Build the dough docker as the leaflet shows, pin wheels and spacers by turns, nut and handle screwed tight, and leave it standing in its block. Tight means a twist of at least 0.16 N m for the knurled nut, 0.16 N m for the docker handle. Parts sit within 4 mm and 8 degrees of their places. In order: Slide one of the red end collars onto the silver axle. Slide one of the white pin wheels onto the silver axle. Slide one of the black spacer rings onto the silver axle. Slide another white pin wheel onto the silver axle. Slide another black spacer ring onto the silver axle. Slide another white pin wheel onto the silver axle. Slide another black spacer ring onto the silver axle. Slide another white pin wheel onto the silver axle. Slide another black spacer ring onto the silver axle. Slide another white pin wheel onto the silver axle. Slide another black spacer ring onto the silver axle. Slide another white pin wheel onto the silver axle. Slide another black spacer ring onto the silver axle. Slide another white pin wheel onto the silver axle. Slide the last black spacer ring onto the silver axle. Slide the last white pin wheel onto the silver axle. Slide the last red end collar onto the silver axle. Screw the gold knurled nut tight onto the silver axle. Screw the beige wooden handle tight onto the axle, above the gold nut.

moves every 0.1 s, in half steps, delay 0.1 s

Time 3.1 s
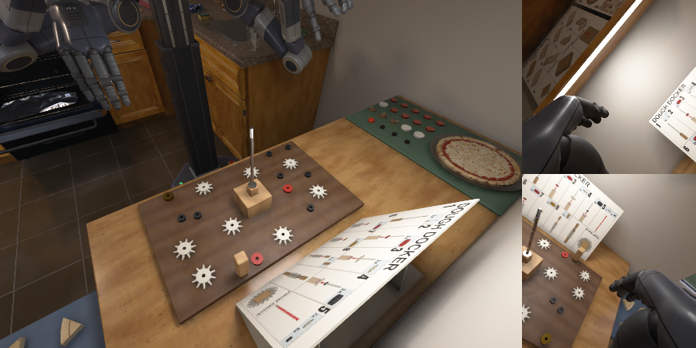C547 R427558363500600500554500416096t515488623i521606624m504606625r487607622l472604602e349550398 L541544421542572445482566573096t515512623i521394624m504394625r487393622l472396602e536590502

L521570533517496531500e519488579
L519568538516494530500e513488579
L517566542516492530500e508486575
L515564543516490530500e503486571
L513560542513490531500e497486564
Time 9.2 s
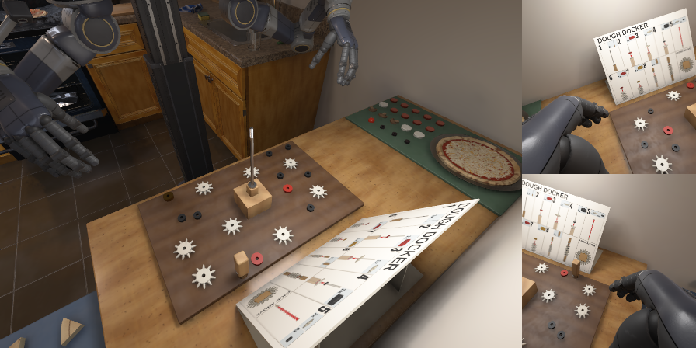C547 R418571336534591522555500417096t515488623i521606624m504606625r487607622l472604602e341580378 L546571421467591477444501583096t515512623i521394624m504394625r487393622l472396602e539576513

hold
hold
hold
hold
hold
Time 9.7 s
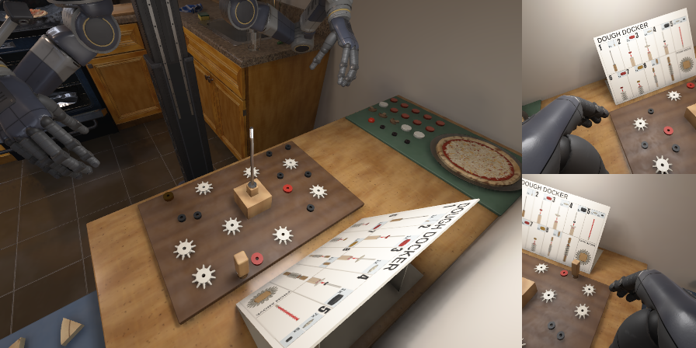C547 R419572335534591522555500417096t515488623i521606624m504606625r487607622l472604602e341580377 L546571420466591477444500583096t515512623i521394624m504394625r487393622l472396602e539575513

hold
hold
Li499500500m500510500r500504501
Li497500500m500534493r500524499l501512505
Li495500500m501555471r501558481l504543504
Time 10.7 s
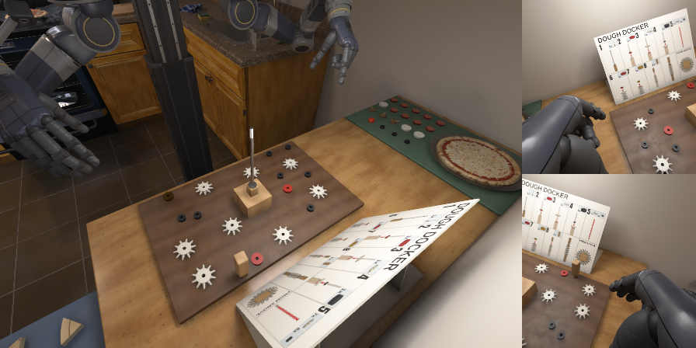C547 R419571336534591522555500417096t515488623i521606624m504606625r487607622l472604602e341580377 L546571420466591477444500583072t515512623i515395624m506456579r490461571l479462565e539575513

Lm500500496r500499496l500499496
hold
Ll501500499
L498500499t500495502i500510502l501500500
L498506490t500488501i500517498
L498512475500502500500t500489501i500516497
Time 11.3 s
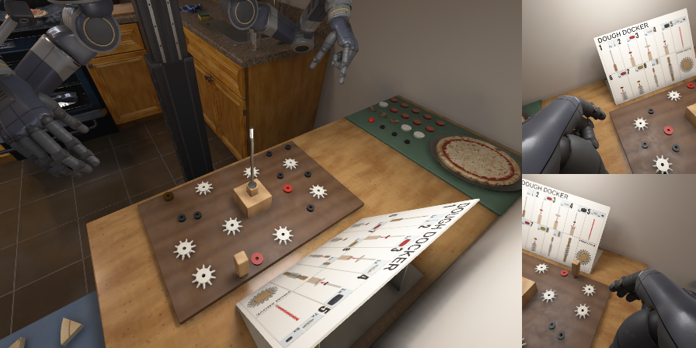C547 R419571336534591522555500417096t515488623i521606624m504606625r487607622l472604602e341580377 L546571420466591477444500583072t515512623i515395624m506456574r490460567l479461560e539575513

L496522457500504500500t500489499i500513489
L497532440500504500500t500490494i501512484
L495540424500504500500t500488487i501511487
L496546413500504500500t500488484i500503493e520506443
L495548411498506499500t500490488i500502499e517506440
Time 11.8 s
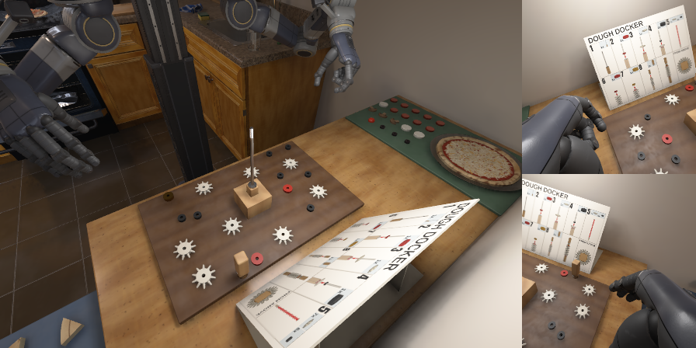C547 R419571336534591522555500417096t515488623i521606624m504606625r487607622l472604602e341580377 L546579406465591479447500585037t516491619i516423609m506456574r490460566l479461560e543577503

L495546411498506499500t500497501i501505499r500500499l500500499e514508436
L495546411498504499500t500492504i502512497m500500497r500500497l500500498e510508430
L495546411499504497500t500499498i500501500m500501500r499500500l499500500e507506431
L492546412499506497500t500494494i500503499m500500499r500500499l500500499e504504430
L487546414498506499500t500504495i499493502m500500502r500500501l500500501e500504428
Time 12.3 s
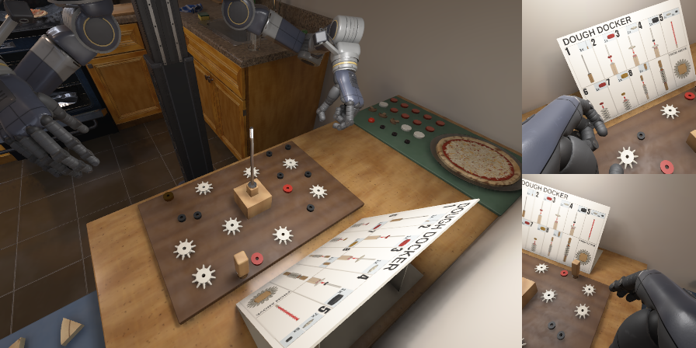C547 R419571336534591522555500417096t515488623i521606624m504606625r487607622l472604602e341580377 L545592380464591481452500588020t516480612i517432606m506456573r490460565l479461559e547579485

L477544416498504499500t500502498e497506431
L466544421498504499500m500500501e492506431
L453540426498504499500e487506434
L444538428498506499500e482506434
L438540430498506499500e481506433
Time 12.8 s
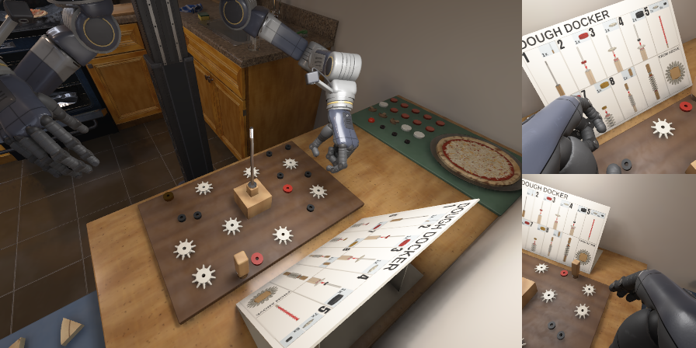C547 R419571336534591522555500417096t515488623i521606624m504606625r487607622l472604602e341580377 L538604359463591483457500590026t516482606i516425608m506456574r490460566l479461559e546580466

L438540430500504500500e476504433
L438538430500504500500e472502432
L437536430498506499500e468500432
L437538430498506499500e463498430
L438538430498504499500e456496429
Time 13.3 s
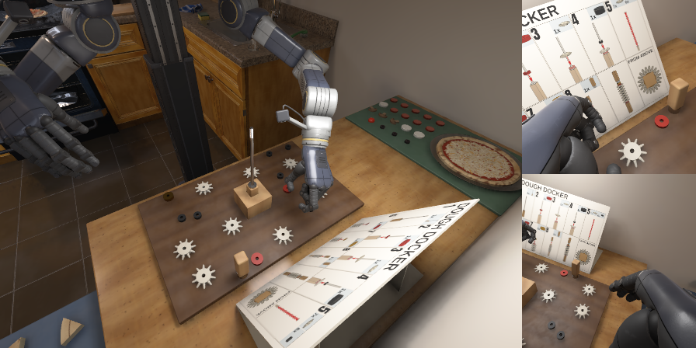C547 R419572336534591522555500417096t515488623i521606624m504606625r487607622l472604602e341580377 L519616337462591485463499593026t516482606i516425608m506457574r490460566l479461559e539581447

L439538433498504499500e452496429
L440538436498504499500e447494432
L450540444497504501500
L462542456
L477544473500502500500
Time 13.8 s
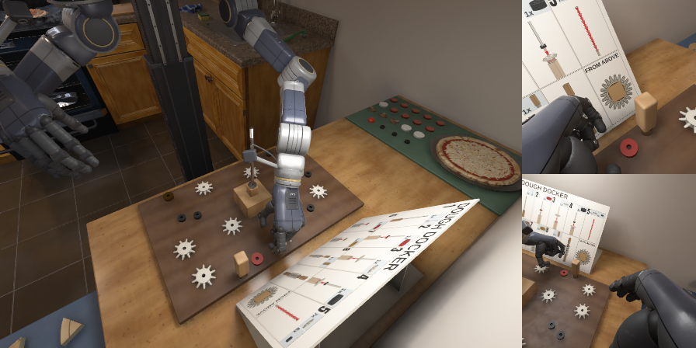C547 R418572335534591522555500417096t515488623i521606624m504606625r487607622l472604602e341580377 L503628318462591487467500595026t516482606i516425608m506457574r490460566l479461559e525579428

L487540486
L495528496
L499516502
L501506503
hold
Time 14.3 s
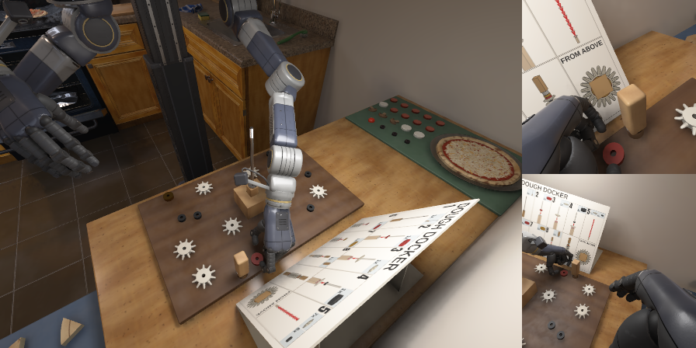C547 R419571336534591522555500417096t515488623i521606624m504606625r487607622l472604602e341580377 L499638314461591488468499595026t516482606i516425608m506457574r490460566l479461559e517581423

hold
L500498504
hold
L500500504
L499504502
L499508502
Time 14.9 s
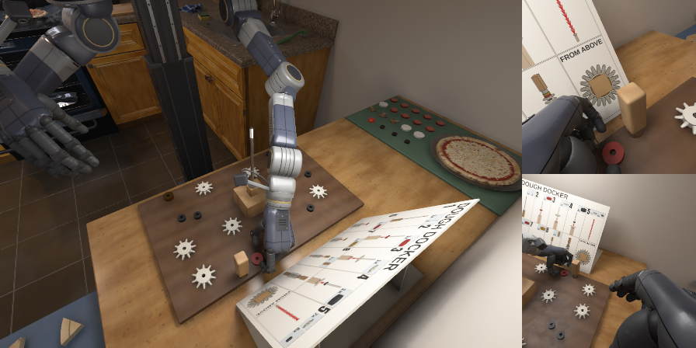C547 R419571336534591522555500417096t515488623i521606624m504606625r487607622l472604602e341580377 L499638314462591488468500595026t516482606i516425608m506457574r490460566l479461559e517581423

L498510504
L497510503498500499500
L497508503
L498508504
L501508503
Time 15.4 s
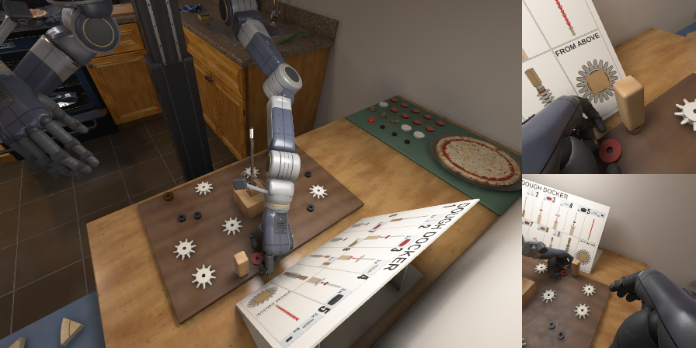C547 R419572336534591522555500417096t515488623i521606624m504606625r487607622l472604602e341580377 L499641314462591487468500595026t516482606i516425608m506457574r490460566l479461559e515582423

L501506503
L498506504
L498506504
L501504503
L501504503
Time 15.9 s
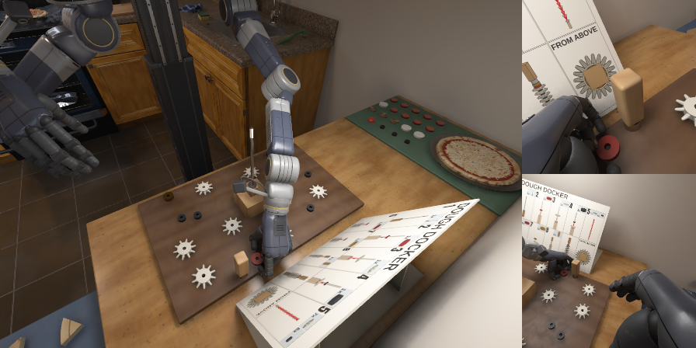C547 R419572336534591522555500417096t515488623i521606624m504606625r487607622l472604602e341580377 L498644314462592487468500595026t516482606i516425608m506457574r490460566l479461559e514583423

L500506504
L500508504t501499500
L501498503
L498498504
Li500501500
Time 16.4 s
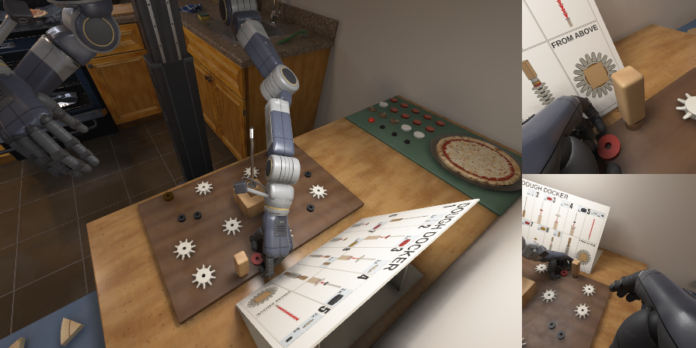C547 R418571336534591522555500417096t515488623i521606624m504606625r487607622l472604602e341580377 L499644314462591487468500595025t516481606i517425608m506457574r490460566l479461559e513583422

hold
hold
hold
hold
Rm500497500
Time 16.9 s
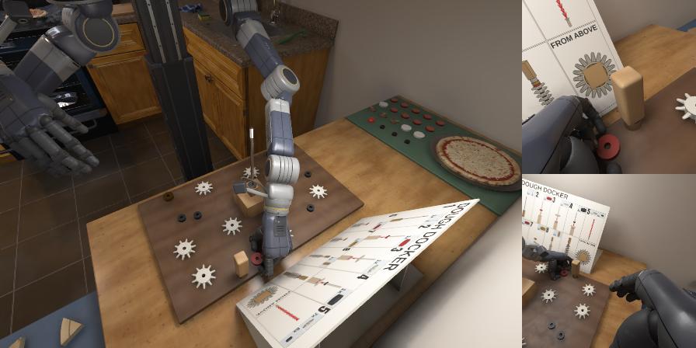C547 R419571336534591522555500417096t515488623i521606624m504606625r487607622l472604602e341580377 L499644314462592487468500595025t517481606i517426608m506457574r490460566l479461559e514583423

Ri498500500m500480498r500487501l500497502
Ri496500500m500453483r500460494l502476507 Li499500500
Ri495500500m502444459r502439468l506444494
Rm502460454r503449451l507439465
Ri498500500m502484467r502475453l504462454 Li500499500
Rr501495474l501490464
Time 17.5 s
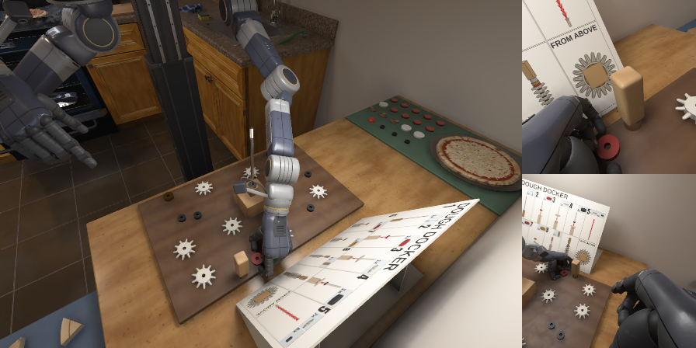C547 R419571336534591522555500417072t515488623i516605624m506546588r489545593l477549596e341580377 L499644313462591487468500595025t517481606i516426608m506457574r490460566l479461559e514583423

Rm500500496l500500488
Rt500501500i500498500r500500497l501501495 Lt500499500i500501500
R504502502t500510501i500490501 Lt500496500i500505500
R510508498t500513501i500488501 L501500503
R518516493t500515501i500485501 Li501505500
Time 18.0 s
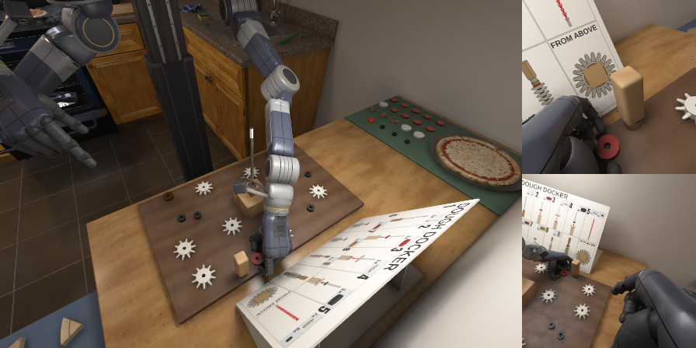C547 R419572335534591522555500417067t515491624i516601625m506544575r490540566l479539561e341581377 L499644314462592487468500595023t517480606i516427608m506457574r490460566l479461559e514583423

R525526487t500513500i500486500 Li501505500
R532534481500502500500t500513500i500487500 Li501505500
R538540477t500503500i500498500 Lt500497500i500505500
R541542476t500508500i500494500m500500498r500501499l500500498 L498498504t500496500i500505500
R541542476t500504500i500497500m501500500r500501500l500500499 Lt500495500i500502500
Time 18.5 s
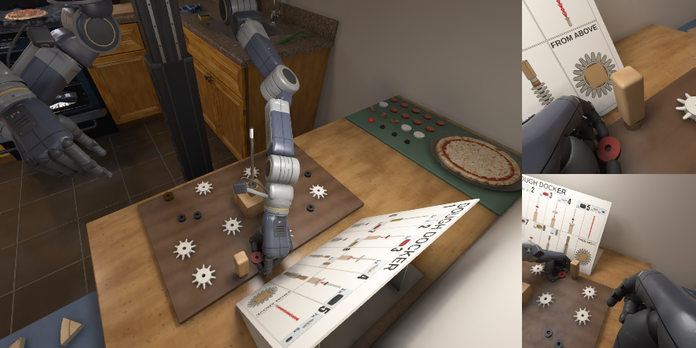C547 R426580330534591523555500416037t515511624i516581625m506544575r490540566l479539560e346584375 L499644313462591487468500595017t517477606i518434608m506457574r490460566l479461559e513583422

R541542476498502499500t500504500e522512490 L500494504t500498499
R541544476t499500500i500499500m500500501r500500501 L500488504t500496499i501504498m500500497r500499498l500499498
R541544476500502500500t500504500i500494500m500500499r500500499 L499472506t500495498i501506497r500500497l501500497
R540542478t500499500i499499500m499500500r500499500 L502456512t500498499i501504498m500500497l501499497
R540542478497502501500t500501500i499501500 L505440524499498502500t499500499i500503498m500500497r500500497l501499498
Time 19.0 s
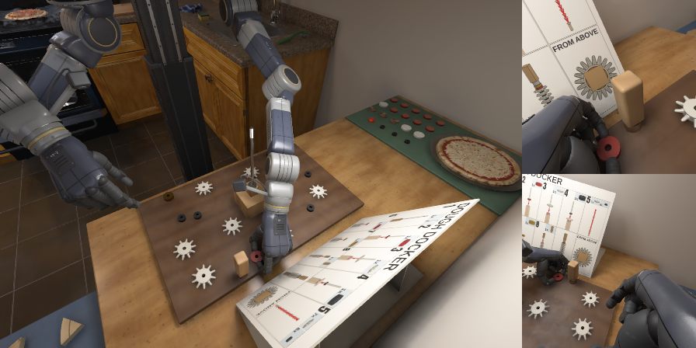C547 R438593323534591522554500416031t515515624i516577625m506544574r490541566l479539559e353589373 L498642314462592487468500595014t517475607i518435608m506457572r490460564l479461558e515583423

R540542478r500500501 L508426538m500500497r500500497l500500498
R542540477498502499500 L509420551500498500500t499499499m500500497l500500498e554490541
R541542476 L508418562500496500500t500498499i501504499m500500497r500499498l500500498e555488545
R539542475500502500500 L510418567502496501500t500497499m500500497r500499498l500499498e550488547
R541542476 L512418568502496501500t500496498i501505498m500500497r500499498l500499498
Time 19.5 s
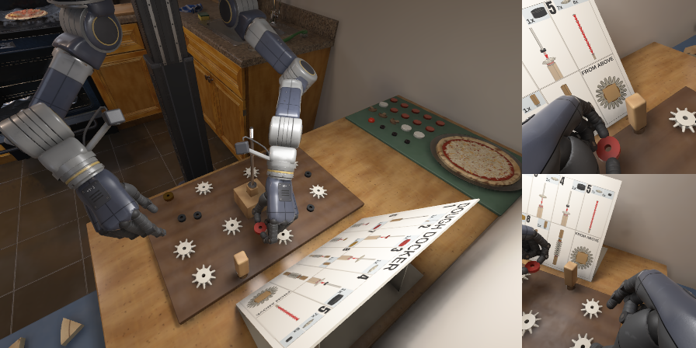C547 R448604316534591522553500415030t515515624i515578625m506544574r490540566l479539559e360592370 L500624323462591485466501594014t517475606i518435607m506456568r490460561l479460555e529581434

R541544476498502499500 L512418568502496501500i501506497r500499497l500499498
R540544478e530502487 L510416567501496503500t500496498i501507497m500499498l500499498
R538542477 L510416567501496503500m500499498
R539540475500504500500 L512418568502498501500r499499499e532472533
R538542477 L510418567502498501500m500499499e531468530
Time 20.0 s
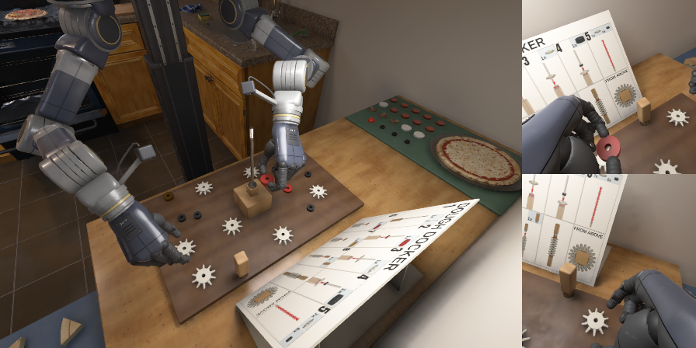C547 R459616309535591522552500415030t515515624i515578625m506544574r490540566l479539559e369592366 L504602341462591483461501592014t518474607i518434608m506456564r490458557l478459552e540578446

R533542479 L510416567502496501500e527470529
R524540484 L505424561e522468520
R517538492 L495432548502498501500
R508536497498502499500 L485448531
R503532499 L479464515
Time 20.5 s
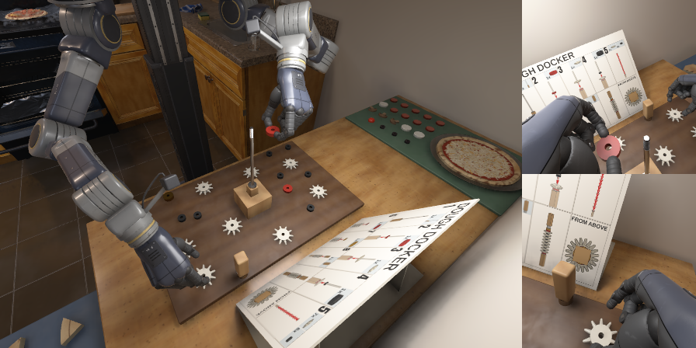C547 R468629302535591521551501414030t515515624i515578625m506544574r490540566l479539559e377593364 L506579359463591482457500590014t518474607i518434608m506455563r490458556l478458551e547570453

R500524500 L477480503500500500500t499498498i501506497r500499499
R497514501 L479490498t498500499i500504499r500499500
R499506502 L486496496m500501502r500500501l501501501
Lm500501503r500501502l501501502
Lr500501502
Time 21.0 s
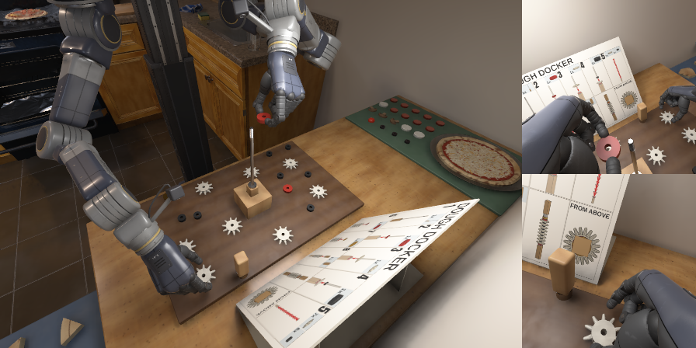C547 R469635302535591521550500414030t515515624i515578625m506544574r490540566l479539559e378595365 L501573360463591482457500590015t517475607i517435608m506455563r490457557l478459551e546567450

Lm500500502
hold
hold
R497500503 L492500499
R497504503 L485500494
R497506503 L479500489
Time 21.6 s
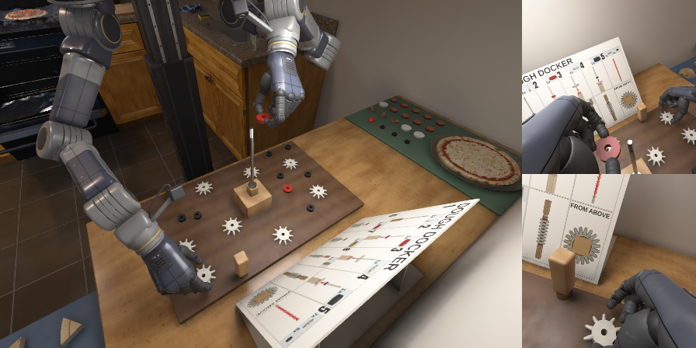C547 R469636302535591521550500414030t515515624i515578625m506544574r490540566l479539559e378595366 L500574359463591482457500590015t517475607i517435608m506456566r490458559l479459553e546567450

R495508502 L475500487
R495508502 L476502490
R497506503 L482504492e498494490
R497504503 L491504496
R498504504 L497506501
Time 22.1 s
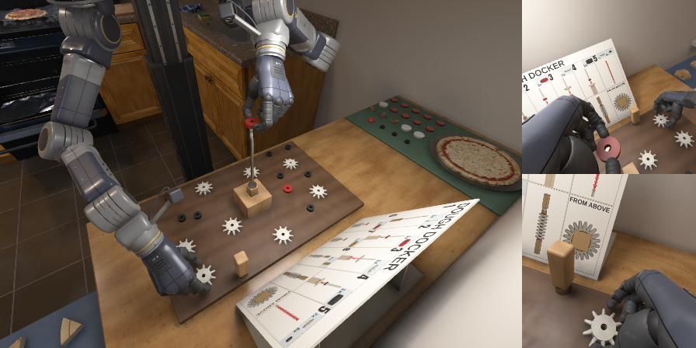C547 R468638302535591521550500414030t515515624i515578625m506544574r490540566l479539559e378596367 L494574356463591482457500590015t517475607i517435608m506456566r490458559l479459553e544565445

R501506503 L501508503
R501506503 L501508503
R499504502 L499506502
L498504504
hold
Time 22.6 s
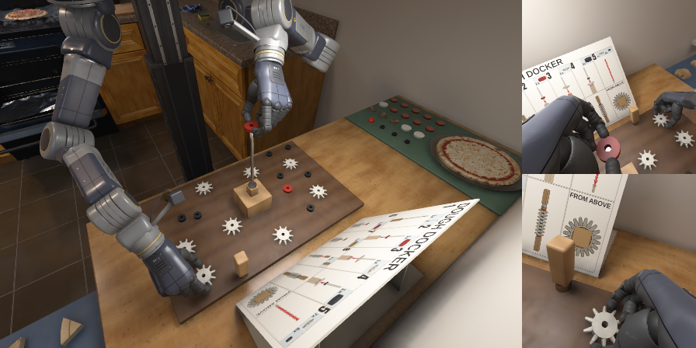C547 R468640302535591521550500414030t515515624i515578625m506544574r490540566l479539559e378597367 L494576355463591482457500590015t517475607i517435608m506456566r490458559l479459553e544566445

hold
hold
R499500502t500505500i500495500 L499502502
R499502502 L499508502
R499500502i500495500 L499520502
Rt499505500i500495500 L501534503
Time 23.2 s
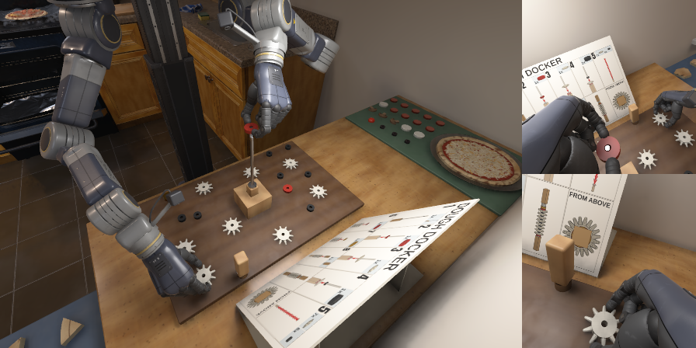C547 R468640302535591521550500414028t516516625i515575625m506544574r490540566l479539559e378597367 L494578356463591482457500590015t517475607i517435608m506456566r490458559l479459553e544567446

R502498501t499505500i500495500 L501548503
Rt499505500i500495500 L499558502
Rt500506500i500495500 L499562502e494534519
Rt500506500i500495500 L499562502e494530519
Rt500507500i500494500 L501562503
